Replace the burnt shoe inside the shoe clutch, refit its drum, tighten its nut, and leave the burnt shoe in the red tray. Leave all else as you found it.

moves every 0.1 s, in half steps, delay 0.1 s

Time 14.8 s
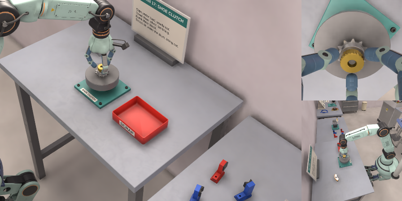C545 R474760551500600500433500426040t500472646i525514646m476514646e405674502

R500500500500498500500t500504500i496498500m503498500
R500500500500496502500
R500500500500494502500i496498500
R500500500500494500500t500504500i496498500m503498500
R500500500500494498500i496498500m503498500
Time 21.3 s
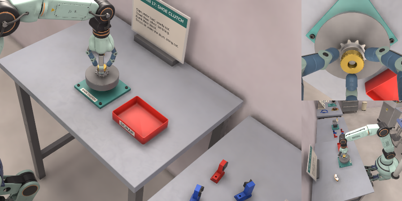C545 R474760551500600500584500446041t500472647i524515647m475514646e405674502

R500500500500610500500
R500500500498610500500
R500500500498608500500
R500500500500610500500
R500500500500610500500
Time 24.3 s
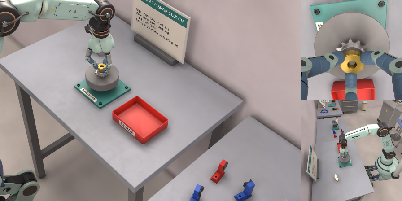C545 R474760551500600500597500526024t500481645i517512646m481509646e405674502

R500496500500390500500m545477456
R500496500500390500500
R500496502502390500500
R500496502502390500500
R500494502500388498500
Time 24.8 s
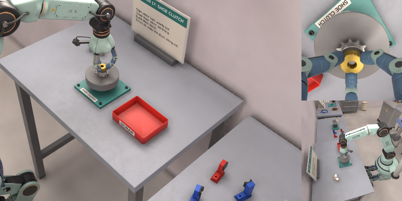C545 R474760550500600500527500596024t500480645i517511646m482510646e405674502

R500494502500390498500
R500494502500392500500
R500494502500392500500
R498494501502390500500
R498494501502390500500
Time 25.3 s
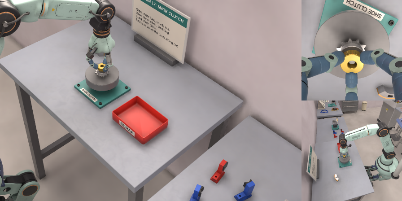C545 R474760551500600500430500572024t500480645i517511646m482510646e405674502

R498494501500392498500
R498494501500392498500
R498494501500390500500
R498494501502398500500
R498494500502434500500
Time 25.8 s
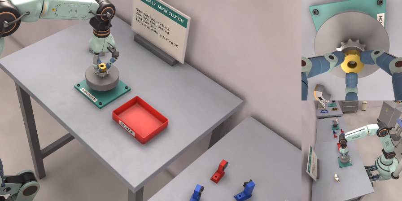C545 R474760551500600499402499478024t500480645i517511646m482510646e406674502

hold
hold
hold
R498496500500502498500t500521489i474483483m527486483
R498496500500504500500t500501500i499500500m501500500
R498498500500508500500t500498500i501501500m498501500
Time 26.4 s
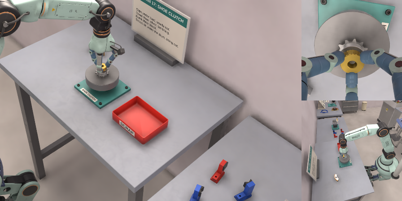C545 R474760551500600500408500460025t500480645i518511646m482510646e405674502

R498500500500518500500t500497500i503502500m497502500
R498500500500554500500t500495499i505503499m495503499
R500500500500592500500t500494500i505503500m495503500
R500500500500606502500t500494500
R500500500500610502500t500498501m498501501
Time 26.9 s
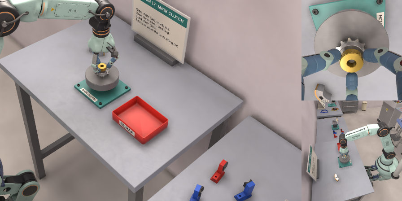C545 R474759551500600500400500499037t500474646i523514646m477513646e405674502

R500500500500610500500i501500500
R500500500498610500500
R500500500500610502500
R500502500500610502500
R500500500500608500500i499500500
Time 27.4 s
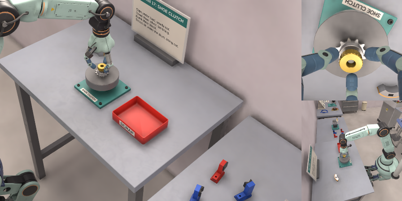C545 R474759551500600500448500586042t500471647i525514647m475514647e405674502

R500500500500608500500
R500500500500610502500
R500500500500610502500
R500500500498610500500
R500500500498610500500
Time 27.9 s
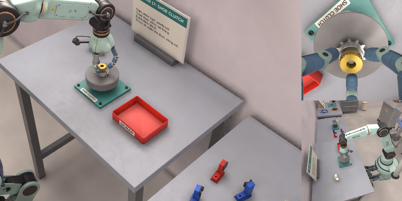C545 R474760551500600500547500588041t500472647i524515647m475514647e405674502

R500500500500608500500
R500500500500610500500
R500500500500610502500
R500500500500610502500
R500500500500608500500
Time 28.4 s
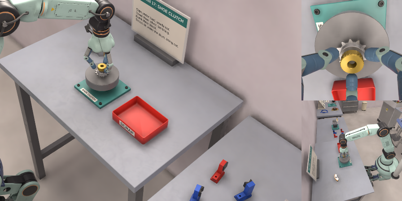C545 R474760551500600500600500504041t500472647i524514647m475514647e405674502

R500500500500608500500
R500500500500610500500
R500500500500610500500
R500500500498610500500
R500500500498608500500
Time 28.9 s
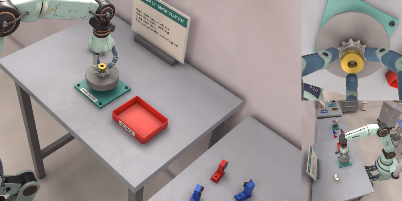C545 R474760551500600500555500416041t500472647i524515647m475514647e405674502

R500500500500610500500
R500500500500608500500
R500500500500610502500
R500500500500602502500
R500500500500562500500
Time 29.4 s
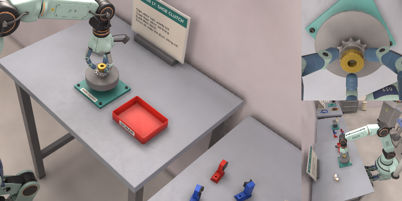C545 R474760551499600500448500415041t500472647i524515647m475514647e405674502

hold
hold
R500500500500500500500
hold
Rt500505500i496497500m505497500
R500500500498498500500
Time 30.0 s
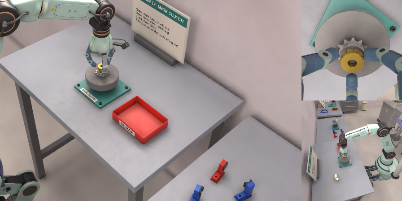C545 R474760551500600500433500426041t500472647i524514647m475514647e405674502

R500500500498496500500t500505500i496497500m505497500
R500500500500494500500t500505500i496497500m505497500
R500500500500494500500t500505500i496497500m505497500
R500500500500496500500t500500499i500500499m505497500
R500500500500488500500t500516492i481489489m519489489
